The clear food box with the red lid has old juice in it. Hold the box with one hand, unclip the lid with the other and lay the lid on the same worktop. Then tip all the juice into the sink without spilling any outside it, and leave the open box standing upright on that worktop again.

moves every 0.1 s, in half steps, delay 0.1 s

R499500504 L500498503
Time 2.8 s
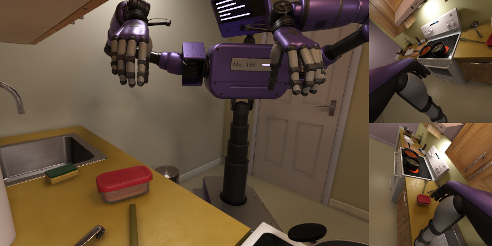C514 R457507451501600500506500400168t526481716i537682718m507683719r478684713l451681680e387461587 L598512448500600500493500600168t526519716i537318718m507317719r478316713l451319680e715438476

Li499500500m500503500
Li497500500m500534497r500518502l500504502
Li493500500m501577474r501572489l503539511
Li492500499m503594433r503603448l510593492
Li493500499m503567425r504587407l513606444
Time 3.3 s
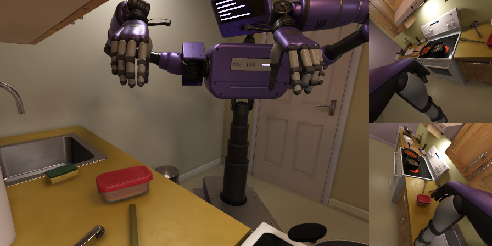C514 R457507450501600500506500400168t526481716i537682718m507683719r478684713l451681680e387461587 L597512448500600500493500600145t526519716i532318718m507377705r478367710l453345689e715438476

Lm503528447r503539419l507564419
Lr502507457l503518436
Lm501502489l500499478
Lm500500492r501500497l501500497
Ll501500497
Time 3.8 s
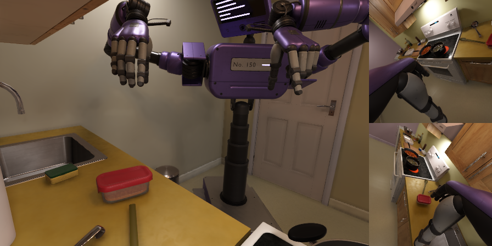C514 R457507450501600500507500400168t526481716i537682718m507683719r478684713l451681680e387461587 L597512448500600500493500600119t526519716i527323719m511424633r483430617l462433609e715438476

Rt500501500i500499500m500499500r500499500l500499500 Lt500499500i500501500l501499495
R497500503t500509501i500491501m500491500r500491500l500494504 L497500500t500491501i500509500
R499504499t500512501i500486501m500488500r500488500l500492504 L494502495499500501500t500486501i500511500
R497514489500496497500t500516501i500486500m500488500r500488500 L483510482499500504500t500484501
R497524476500494497500t500513500i500488500m500488500r500488500 L470518468499500507500t500487500i500509499
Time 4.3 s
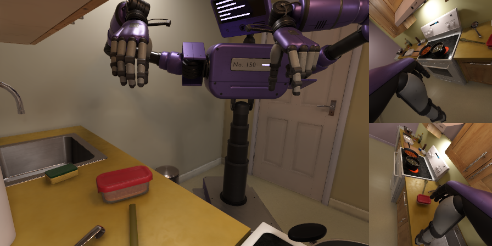C514 R457508450501600500507500400153t527492717i537670720m507673719r478674713l451674683e387461587 L596513446499600499493501600102t527507717i527334720m511424630r483430616l463432605e715439475

R495538463500492494500t500513500i500488500m500488500r500488500l500499501 L458528449499500510500t500487500i500511500
R493548454500490494500t500512500i500487500m500488500r500488500l500498501 L447534434499502513500t500493500i500505500
R493550448498490493500t500507500i500495500m500488500r500489500l500496502 L444538428499502516500t500488501i500510501m500500498r499499498l500500498e487560475
R494552449497490495500t500505500i500496500m500495500r500495500l501493503 L442538427497500519500t500496500i500504500m500500501r499500500l500500499
R494552449497490495500t500499500i500499500m500501500r500496500 L441538428494500519500t500491500i500509500m500500499r500500499l500500499
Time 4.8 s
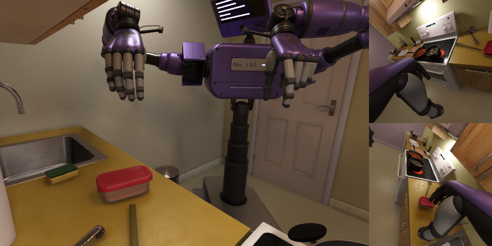C514 R456519437506600503516501401118t527510718i537654719m507655719r478655713l451670686e385467577 L582522430491600502494498600078t527489718i527347720m511424629r483430615l463432604e710448470

R493550448495490493500t500505500i500495500m500501500l501490504 L439538427494500519500t501479499i501521499m500500495r500499495l501499496
R493552448495490493500t499500500i500499500l500502499 L439538424493498520500t500495500i500505500m500500499r500500499l501500500e482570478
R494552446495492493500t500507500i500497500m500497500l500497501 L441540425493498520500t499506500i499492500m500500502r500500502l500500502e482568481
R496552448497492495500t500499500i500501500m500497500l500494502 L442538427493500520500i499485500e481568483
R496552448497490495500l500492503 L443538425493500520500e479570484
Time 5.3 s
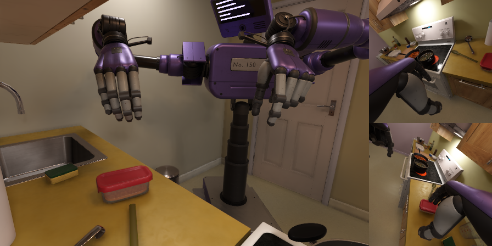C514 R455534422513599504527500404112t526514718i537650719m507654719r478653713l452663688e384478564 L564533409477597502496497600069t526484718i526352720m511424629r483430615l463432604e701462465

R494552446497490495500 L441538425493498520500l501500500e472568486
R493554448497492495500t500499500m500499500 L441542425493498520500t500501500
R493552448494492495500 L441538425493498520500
R494550446494492495500 L442536424493498520500e457570491
R494548446497490495500 L441534425493498520500e452566494
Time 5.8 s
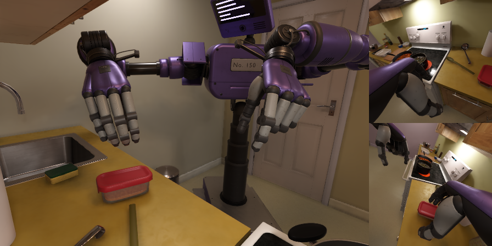C514 R454549406519598506537498407114t526512718i537651719m507652719r478653713l452657691e386496549 L546544387464593502498497600076t526488718i526348720m511424630r483430616l463432604e691477461

R494548444497490495500 L439534424493496520500e446566497
R495546442497492495500 L439532424491496519500e441566500
R497538441496492496500 L442526427491496519500e435562504
R495526442497494497500 L451520435490494518500e438554506
R496518451497496497500 L460514446489494515500
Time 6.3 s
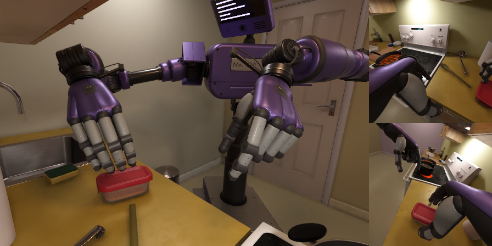C514 R453561389525596508547495412114t526512718i537651719m507652719r478653713l452657691e393513531 L529553366451587503500496600076t526488718i526348720m511424630r483430616l463432604e674489461

R498510466496498499500 L473508465492494512500
R499504483496500502500 L486502485
R500498494 L496496496
hold
L500498503
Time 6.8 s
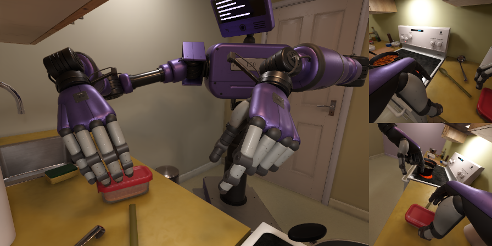C514 R453564382526596509549494413114t526512718i537651719m507652719r478653713l452657691e398519521 L523555359446584500498499600076t526488718i526348720m511424630r483430616l463432604e666494462

hold
L500498503499500501500
hold
hold
R497496506 L502498504
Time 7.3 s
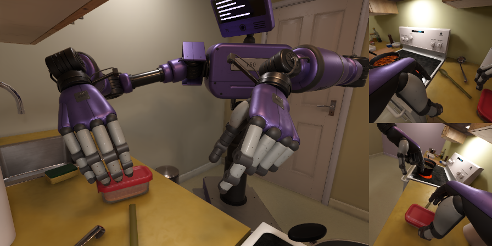C514 R452564382526596508549494413114t526512718i537651719m507652719r478653713l452657691e398519522 L523555359445584499498500600076t526488718i526348720m511424630r483430616l463432604e666495462

hold
hold
hold
hold
R494502500t500503500i500499500m500499500r500496500l500496500
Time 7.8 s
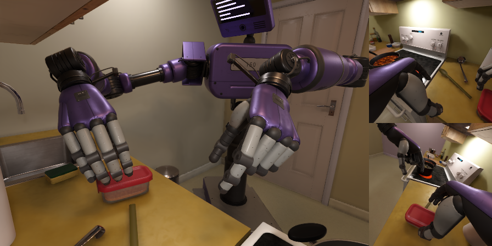C514 R452563382526596508549494413114t526512718i537651719m507652719r478653713l452657691e397519523 L523555359445584499498500600076t526488718i526348720m511424630r483430616l463432604e667495462

R490508499t500512500i500494500m500497500
R487526499t500503500i500498500m500499500
R487544499t500513500i500492500m500495500
R493558502t500496500i501500500m500498500
R499560504i500501500m500498500
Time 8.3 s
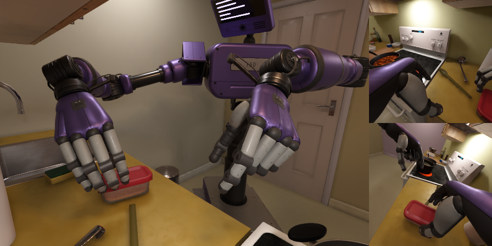C514 R450573381526596508549494413097t526523718i537645719m507648719r478649713l452653691e398522523 L523555359445584499498500600076t526488718i526348720m511424630r483430616l463432604e667495462

R503546505499500501500t500493500i500503500e516524479
R503528505e514516478
R500512503
hold
hold
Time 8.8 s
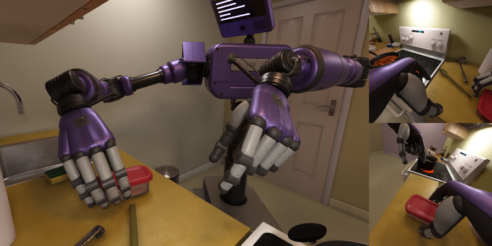C514 R450581382526596508549494413105t526516718i537648719m507648719r478649713l452653691e398523524 L523555359445584499498500600076t526488718i526348720m511424630r483430616l463432604e667495462

hold
R499500504t500505500i500495500m500495500r500495500l500494500
R499504504
R500506503t500505500i500495500m500495500r500495500l500494500
R500508503t500499500i500499500m500499500r500496500
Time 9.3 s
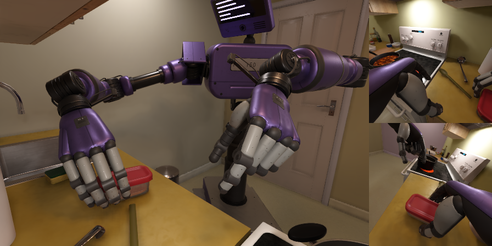C514 R450581382525596508549494413097t526520718i537643719m507643719r478645713l452647691e398523524 L523555359445584499498500600076t526488718i526348720m511424630r483430616l463432604e667495462

R499508501t500507500i500496500m500498500
R497508503t500502500i500498500m500498500
R499508504t500506500i500496500
R500508503t500499500i501500500
R500506503i500501500
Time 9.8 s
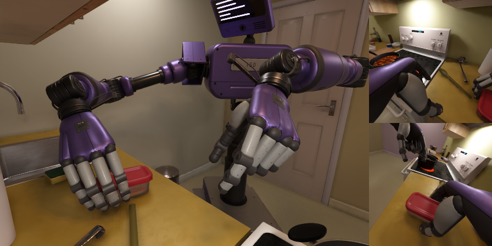C514 R450584382525596508549494413089t527525718i537639719m507641719r478642713l452645691e398524524 L523555359445584499498500600076t526488718i526348720m511424630r483430616l463432604e667495462

R502498504i500501500 L502498504
hold
hold
hold
R499498501
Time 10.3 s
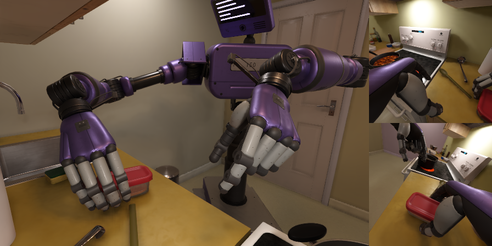C514 R450584382525596508549494413090t527524718i537640719m507641719r478642713l452645691e398524524 L523555359445584499498500600076t526488718i526348720m511424630r483430616l463432604e667495462

hold
R500496500t499505500i500495500m500495500r500495500l500494500
R500496497
R498496496i500495500m500495500r500495500l500494500
Rt500504500i500495500m500495500r500495500l500494500
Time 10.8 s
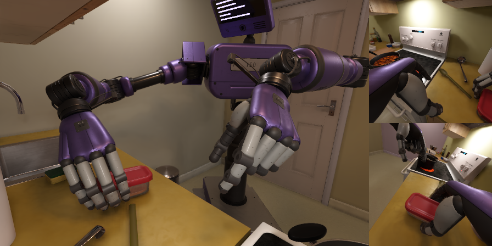C514 R450584381525596508549494413081t526528718i537635719m507636719r478637713l452639691e399525523 L523555359445584499498500600076t526488718i526348720m511424630r483430616l463432604e667495462

Rt500504500i500495500m500495500r500495500l500494500
Rt500504500i500495500m500495500r500495500l500494500
Rt500504500i500495500m500495500r500495500l500494500
Rt500504500i500495500m500495500r500495500l500495500
Rt500505500i500495500m500495500r500495500l500495500
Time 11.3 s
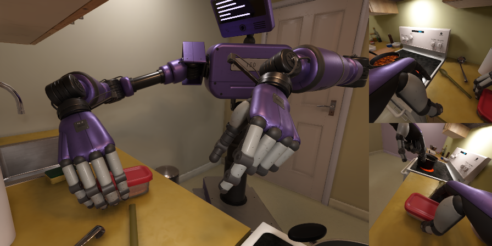C514 R450584381525596508549494413070t526533718i537629720m507629719r478630713l452630691e399525523 L523555359445584499498500600076t526488718i526348720m511424630r483430616l463432604e667495462

Rt500499500i500500499m500495500r500495500l500495500
Rt500506499i500497499m500499499r500495500l500497500
Rt501521496i500490498m500496498
Rt502535492i499483497m500493497
Rt503538491i499480496m500490497
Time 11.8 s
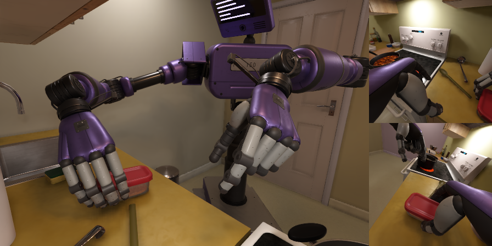C514 R450584381525596508549494413065t526536717i537627719m507627719r479623713l452625691e399525523 L523555359445584499498500600076t526488718i526348720m511424630r483430616l463432604e667495462

Ri499479496m500489497r500499500
hold
hold
hold
R500492503
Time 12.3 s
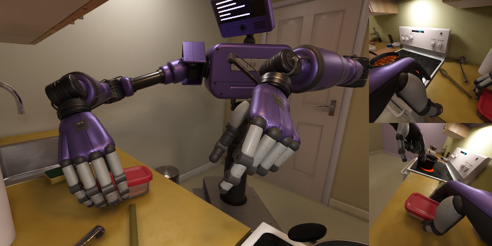C514 R450584381525596508549494413065t526536717i537627719m507627719r479622713l452625691e399525523 L523555359445584499498500600076t526488718i526348720m511424630r483430616l463432604e667495462

R504486501499502499500 Lt501491500i501508500m500500498r500500498l500500498
R513476498499504499500 Lt500497500i500503500m500500501r499500500l501500500
R524468494500508500500 Lt500491500i500508500m500500499r500500499l500500499
R543464485500514500500 Lt500501500i500499500m500500501r500500501l500500501
R561468477500518500500 Lt500501500i500499500
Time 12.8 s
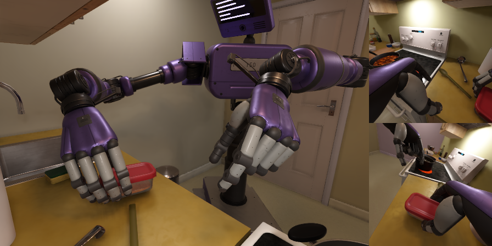C514 R454579379526596506545494411065t526536717i537627719m507627719r479622713l452625691e399524523 L523555359445584499498500600066t526481718i526355720m511424629r483430615l463432604e667495462

R578482473499522501500
R590492468497526500500
R594494466497528500500
R597496466496528499500
R592500469496526499500 L499502510
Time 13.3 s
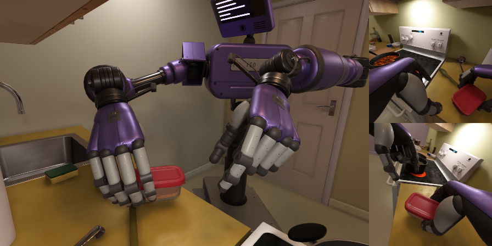C514 R480576368526597500518495402065t526536717i537627719m507627719r479622713l452625691e405527514 L523555359445584499498500600069t526483718i527353720m511424630r483430615l462432604e667495462

R583508473496522499500 L495510514
R564518479496516499500e547534451 L487526521
R545528486499510499500e539530462 L478538521
R525526493497506497500 L470544516
R513522498 L467542510
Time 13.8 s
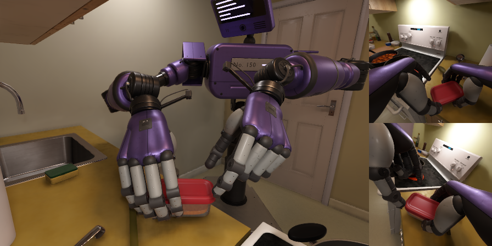C514 R495581362525597495503494400065t526536717i537627719m507627719r479622713l452625691e412532506 L519562362445584499498500600069t526483718i527352720m511424630r483430615l462432604e666498462

R503512503 L475530507
R500504503 L485516505
R500498503
hold
hold
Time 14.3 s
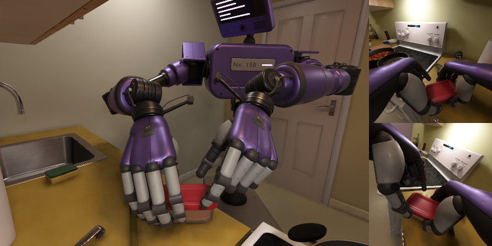C514 R496584362526596494503493400065t526536717i537627719m507627719r479622713l452625691e412535506 L514568363445584499498500600069t526483718i527352720m511424630r483430615l462432604e659502464

L502498504
hold
hold
hold
L502496507
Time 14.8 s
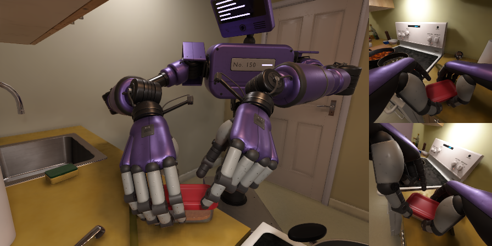C514 R496584362526596494503493400065t526536717i537627719m507627719r479622713l452625691e412535506 L514569363445584499498500600069t526483718i527352720m511424630r483430615l462432604e659502464

hold
hold
hold
hold
L497502503
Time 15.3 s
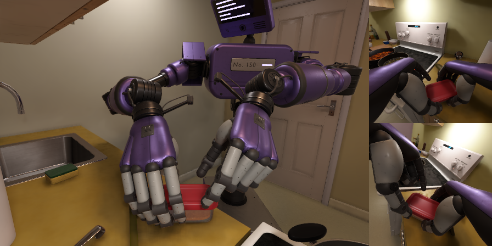C514 R496584362526596494503493400065t526536717i537627719m507627719r479622713l452625691e412535506 L515568363445584499498500600069t526483718i527352720m511424630r483430615l462432604e660502464

L495508503
L490520505
L488526505e464520510
L488526505
L489518503
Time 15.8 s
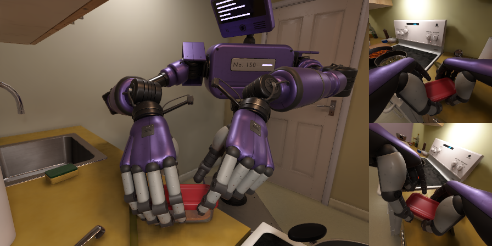C514 R496584362526596494503493400065t526536717i537627719m507627719r479622713l452625691e412535506 L512574363446584499498500600069t526483718i527352720m511424630r483430615l462432604e657504465

L496510504
hold
hold
Lt500497500i500504500
Lt500493500i500507500m500500499r500500499l501500499
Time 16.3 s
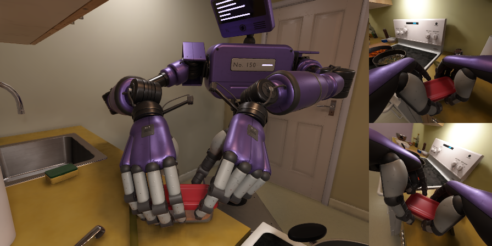C514 R496584362526596494503493400065t526536717i537627719m507627719r479622713l452625691e412535506 L511576363445584499498500600068t526483718i527353720m511424630r483430615l462432604e655506465

Lt500497500i500502500m500500501r500500501l501500500
Lt500492500i500508500m500500498r500500499l501500499
Lt500497500i500504500m500500501r500500501l500500501
Lt500497500i500505500
Lt500497500i500499500m500500501
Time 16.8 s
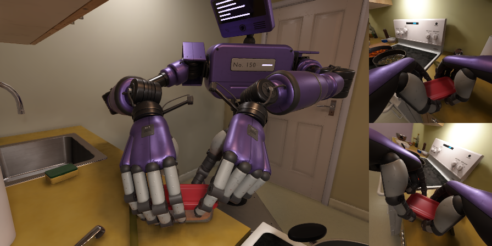C514 R496584362526596494503493400065t526536717i537627719m507627719r479622713l452625691e412535506 L511576363445584499498500600057t527476718i526360720m511424629r483430615l463432604e655506465

Lt501488499i501513499m500500498r500500498l501500498
Lt501475496i502527496m500501494r500500495l501499495
Lt502464494i503539493r500500495
Lm500500494r500500495l501499496
Lt502462493i504539492m500500494r500500495l501499496
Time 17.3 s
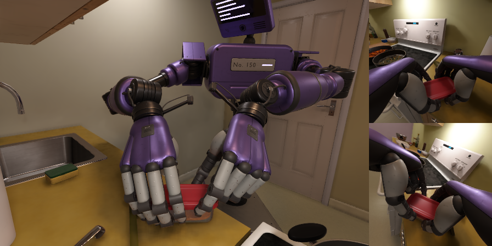C514 R496584362526596494503493400065t526536717i537627719m507627719r479622713l452625691e412535506 L511576363445584499498500600053t526473718i526363719m511425625r483430611l463431600e655506465

Lm501500494r500499495l501499496
Lm501500495r500499495l501499496
L500498506m500500495r499499495l500499496
Lm500500495r499499495l500499496
Rt505536492m500488497 Lm500499495r499499495l500499496
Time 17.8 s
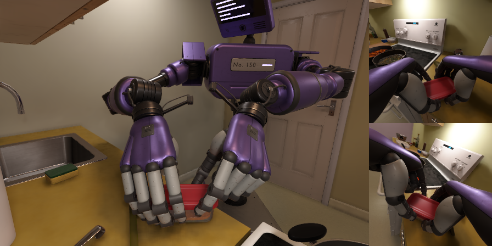C514 R496584362526596494503493400065t526536717i537627719m507627719r479622713l452625691e412535506 L511576363445584499498500600053t526473718i526363719m511424616r483429603l463429593e655506465

hold
Lm500498497r500498497l500499497
hold
L502496504
L502494504m500499499r499497499
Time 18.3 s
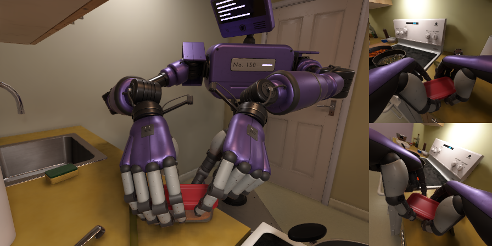C514 R496584362526596494503493400065t526536717i537627719m507627719r479622713l452625691e412535506 L511576363445584499498500600054t526473718i526363719m511422610r483427598l462427589e655506465

L502488504
L500484506
L500480506
R499502501501502501500 L500478506
L502478504
